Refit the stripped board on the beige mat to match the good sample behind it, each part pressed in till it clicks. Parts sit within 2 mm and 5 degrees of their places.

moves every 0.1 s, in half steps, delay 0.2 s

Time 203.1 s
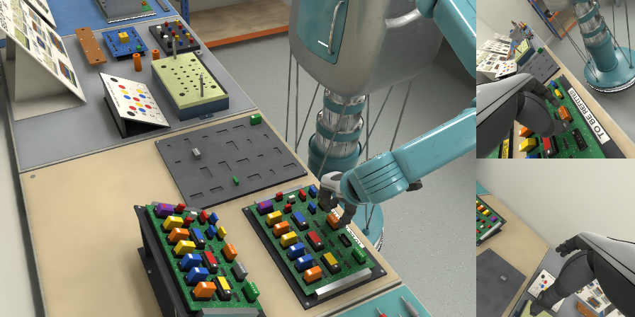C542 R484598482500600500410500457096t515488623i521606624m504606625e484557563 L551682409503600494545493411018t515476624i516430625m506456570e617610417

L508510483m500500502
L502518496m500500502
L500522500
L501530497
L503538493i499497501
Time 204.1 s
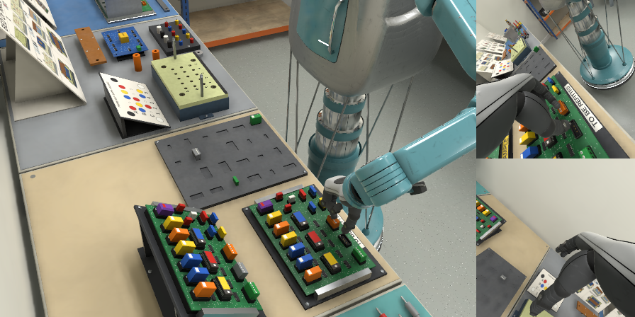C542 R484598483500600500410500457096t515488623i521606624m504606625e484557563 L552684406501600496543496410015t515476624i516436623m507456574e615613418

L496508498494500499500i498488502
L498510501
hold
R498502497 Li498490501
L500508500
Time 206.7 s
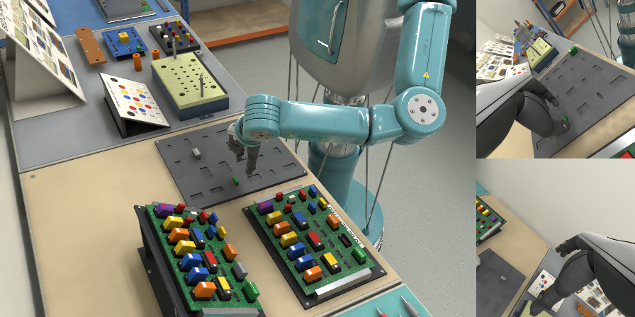C542 R483598482500600500410500457096t515488623i521606624m504606625e484557563 L500680447502600498543497410020t515478624i515428625m507456574e575635429

L417502564
L422506563501500502500
L439520549
L464536529501500502500
L486534512
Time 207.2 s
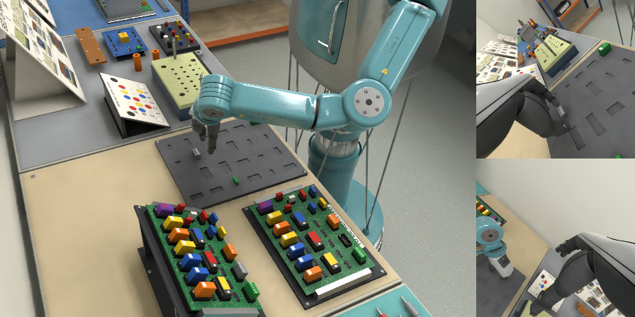C542 R483598482500600500410500457096t515488623i521606624m504606625e484557563 L479681464501600500543499410020t515478624i515428625m507456574e556636440

hold
L500504500
hold
hold
L500508500
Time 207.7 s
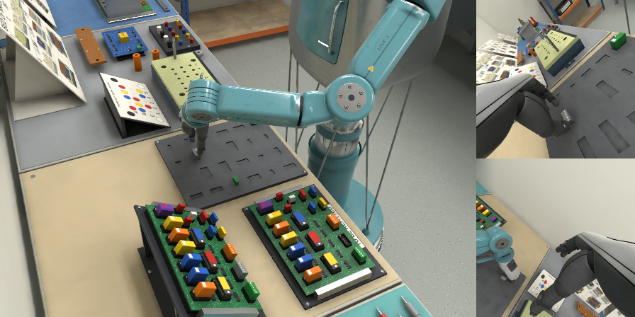C542 R483598482500600500410500457096t515488623i521606624m504606625e484557563 L476686466500600500543500410020t515478624i515428625m507456574e554637442

L500520500
L500528500
L500526500
L500518500
L500508500
hold
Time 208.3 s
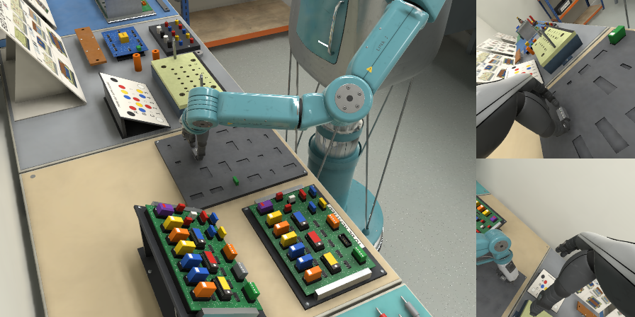C542 R483598482500600500410500457096t515488623i521606624m504606625e484557563 L476691466500600500543500410020t515478624i515428625m507456574e554638444

hold
Lt500498500i500502500
Lt500496500i500504500
hold
Lt500496500i500504500
Lt500496500i500504500
Li500504500
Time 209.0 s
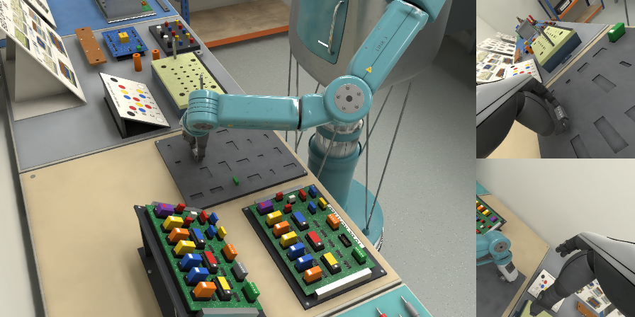C542 R483598482500600500410500457096t515488623i521606624m504606625e484557563 L476692466500600500543500410016t515475624i515431625m507456574e554638444

Li500502500
Lt501493498i501506498m500500498
Lt501488497i501511497m500500497
Lt501488497m500500497
L500496500500498500500t501488497i502512497m500500497
L500478500500492500500m500500497e507492486
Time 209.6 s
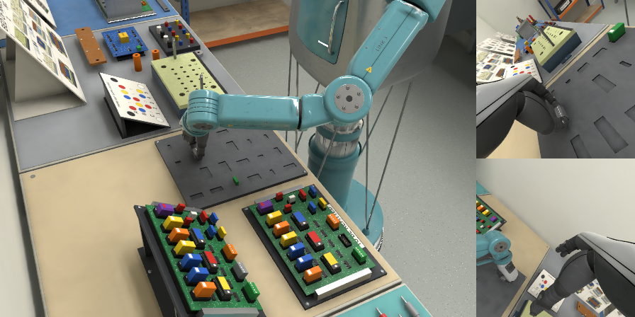C542 R483598482500600500410500457096t515488623i521606624m504606625e484557563 L476692466500600500543500410010t515471624i515435625m507456571e554638444

L502456499500482500500t501488497m500500497
L512438490500460500500m500500497
L526436478500442500500
L545454463501434502500m500500497
L558478453503432501500
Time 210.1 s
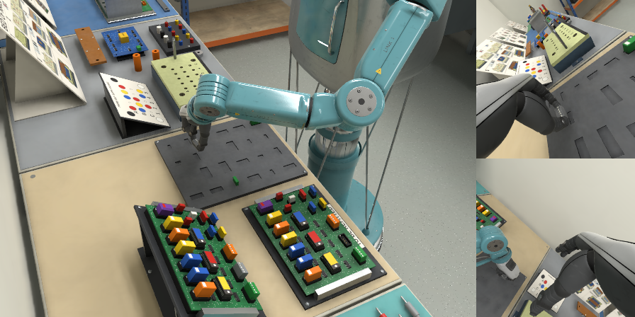C542 R483598482500600500410500457096t515488623i521606624m504606625e484557563 L479680464500600499566499424010t515471624i516435625m507456567e562637437

L566492447503430501500m500500497
L566498445502430499500
L568500446500430500500
L566500447500430500500m500499499
L565500446501432502500
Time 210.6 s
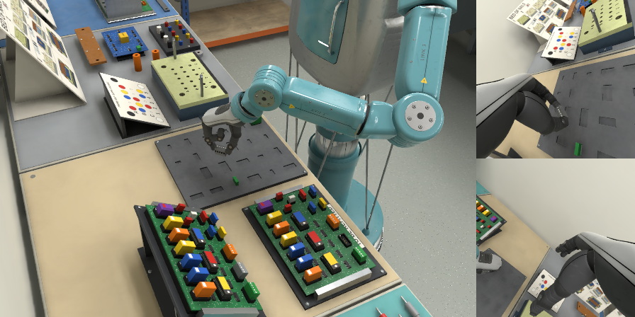C542 R483598482500600500410500457096t515488623i521606624m504606625e484557563 L495677450500600500597500478010t515471624i516435625m507456564e588639429

L566502445500432500500
L566502445502430499500
L565500446500430500500
L566500445500430500500
L568500446500430500500
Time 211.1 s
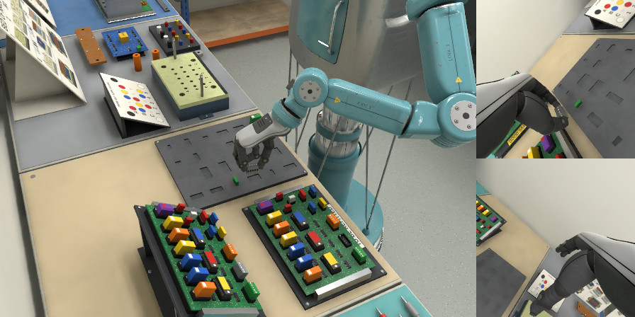C542 R483598482500600500410500457096t515488623i521606624m504606625e484557563 L513677436499600500592501539010t515471624i516435625m507455563e607638429

L568502446500430500500
L566502445499432498500
L566502445501432497500
L566502445501430497500
L568502446499430498500
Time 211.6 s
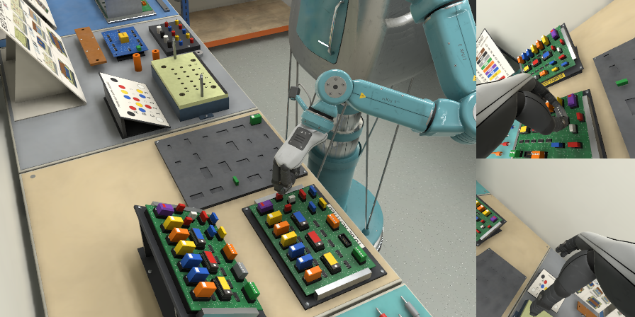C542 R483598482500600500410500457096t515488623i521606624m504606625e484557563 L530677421499600499552502586010t515471624i516435625m507455563e616639433

L568504446499430498500
L566504447502430499500
L566506447502430499500
L563514447501430497500
L556524454501434497500
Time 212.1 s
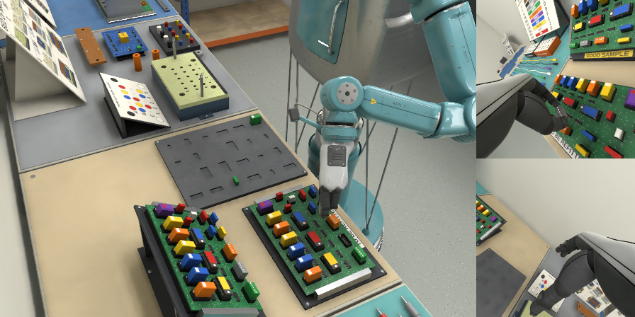C542 R483598482500600500410500457096t515488623i521606624m504606625e484557563 L548677406499600498491502600010t515471624i516435625m507455563e618643438

L535538473502452499500
L513542491500472500500
L502528499499488498500
hold
hold
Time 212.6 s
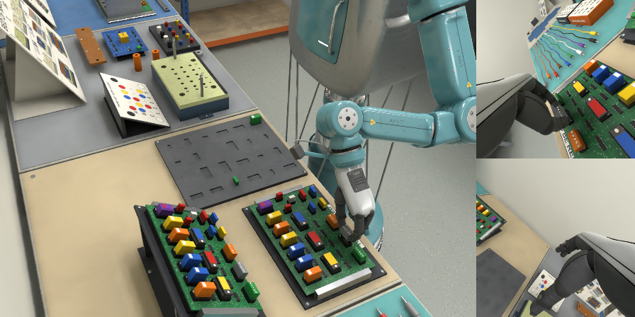C542 R483598482500600500410500457096t515488623i521606624m504606625e484557563 L556685400500600498455502589010t515471624i516435625m507455563e614648442

L500502500
L502502499501500502500
L503504501505500504500t502487497
L503504501
L500506500
L500508500
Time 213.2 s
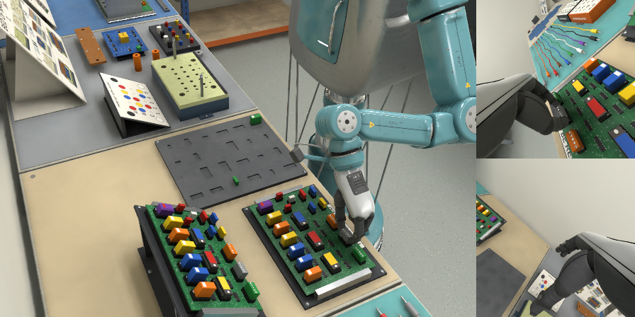C542 R483598482500600500410500457096t515488623i521606624m504606625e484557563 L556685400499600500455500589010t515470624i516435625m507455563e615648442

L500508500
hold
L500502500
hold
hold
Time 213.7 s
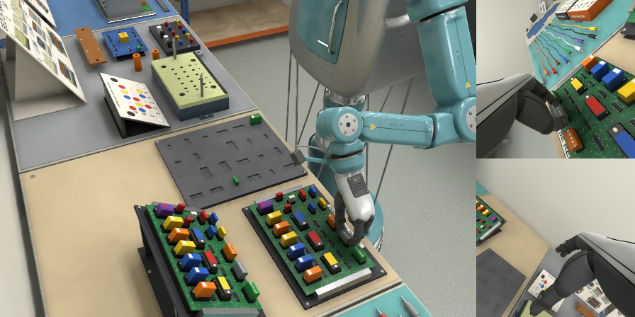C542 R483598482500600500410500457096t515488623i521606624m504606625e484557563 L556687400499600500455499589010t516470624i516435625m507455563e615648443

Lt500494498i500506498
Lt500501500i500501500
Li500499500
Lt500501500i500498500
Lt500502500i500498500
Lt500503500i500497500
Lt500503500i500497500
Lt500503500i500498500m500501504
Lm500501507
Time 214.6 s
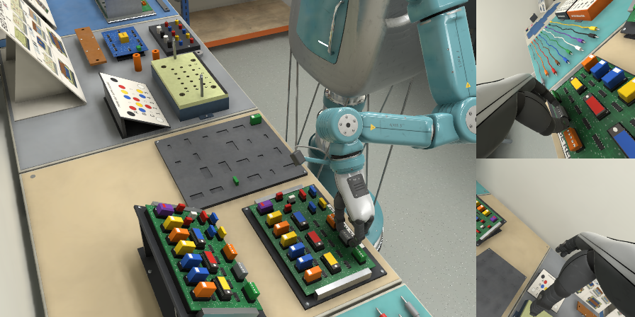C542 R483598482500600500410500457096t515488623i521606624m504606625e484557563 L556687400499600500455499589016t515474625i516432625m507455563e615648443

hold
L500488500503500501500t500502500e503492491
L500466500508502505500
L494462509514504507500m500500501
L486480526519504507500m500500503
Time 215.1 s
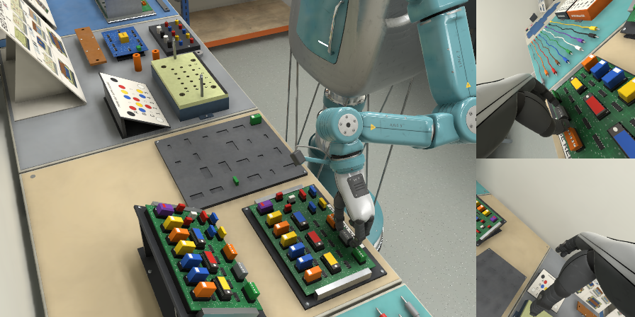C542 R483598482500600500410500457096t515488623i521606624m504606625e484557563 L556685400499600502455498589018t515476624i516430625m507456570e615647441

L485498529515502505500
L491510515m499500503
L501516504
L507522503501500502500i499499500
L508528505m500500501
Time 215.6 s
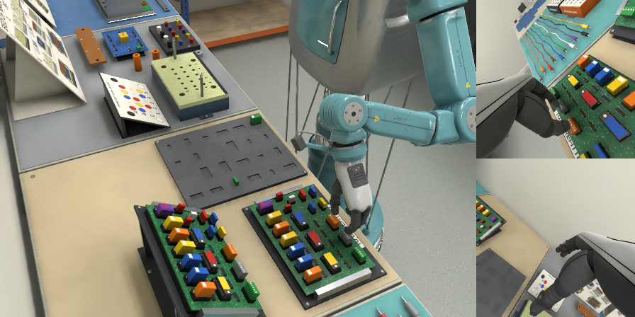C542 R483598482500600500410500457096t515488623i521606624m504606625e484557563 L553682405494599512457487589019t515477624i516430625m506456573e614648442

L508538509
L509542511499500496500i498495502
L508540512497500492500i498492503
L508538512497500492500i498490503
L506538513503500493500t500499500i497488504
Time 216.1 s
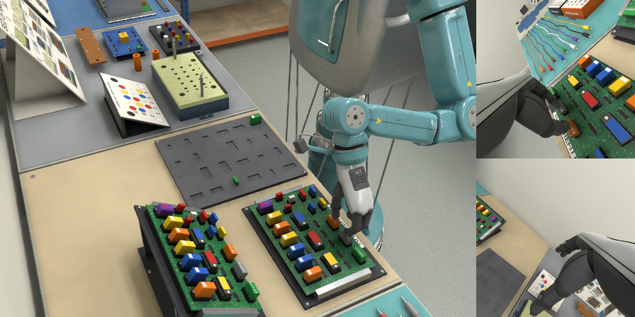C542 R483598483500600500410500457096t515488623i521606624m504606625e484557563 L554684404493600506457491590016t515477624i517436623m506457574e615649443

Li497487504
Li497486504
Li496484503
L509526511t500505500i496478502
L509500511t500507500i496474501
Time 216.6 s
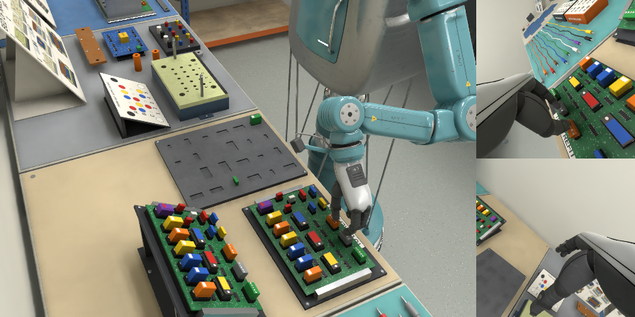C542 R483598483500600500410500457096t515488623i521606624m504606625e484557563 L554683404495600502457496590015t515476624i516436624m506457574e615649443

L510474505i496473501e508470468
L517444503504500499500i497479499e533410419
L532418512i501504500e551364402
L543420522i503513500e552372430
L541438523i503514500e542408465
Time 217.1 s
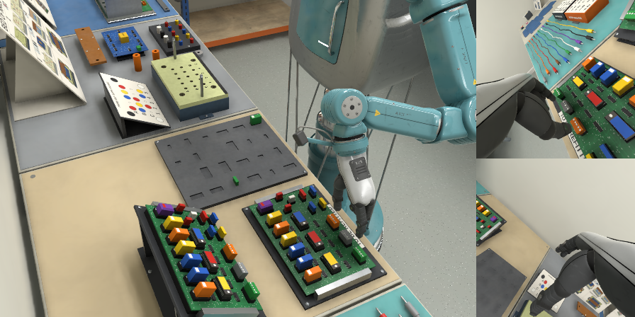C542 R484598482500600500410500457096t515488623i521606624m504606625e484557563 L557675406496600505458494590036t515483624i512408626m506456574e621633431

L530462516e527448487
hold
L503496501i500501500
hold
hold
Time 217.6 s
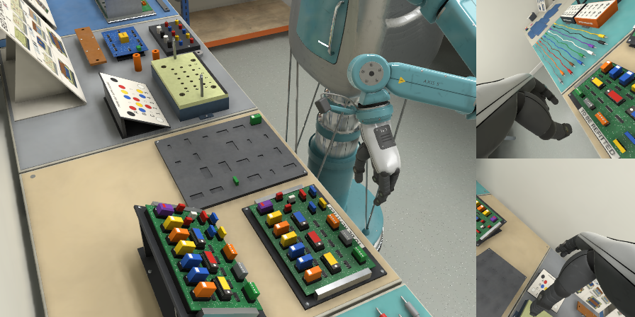C542 R483598482500600500410500457096t515488623i521606624m504606625e484557563 L564664409496600506457493590029t515483624i515423626m506456574e628620426

hold
hold
hold
hold
hold
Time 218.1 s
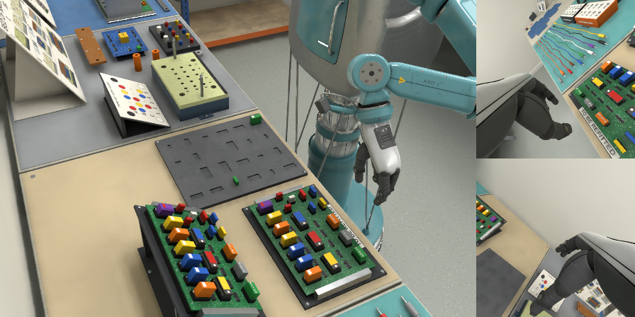C542 R483598482500600500410500457096t515488623i521606624m504606625e484557563 L564664409497600506457493590028t515483624i515423626m506456574e628620426

hold
hold
hold
hold
hold
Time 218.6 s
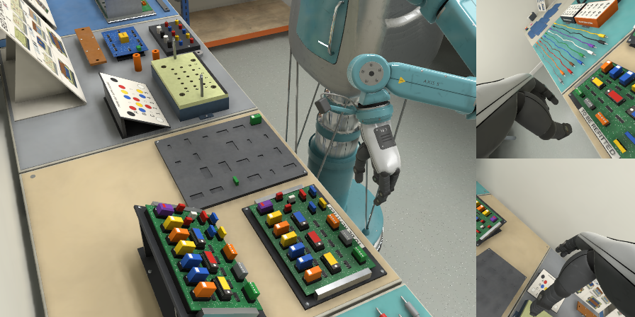C542 R483598482500600500410500457096t515488623i521606624m504606625e484557563 L564664409497600506457493590028t515483624i515423626m506456574e628620426

done
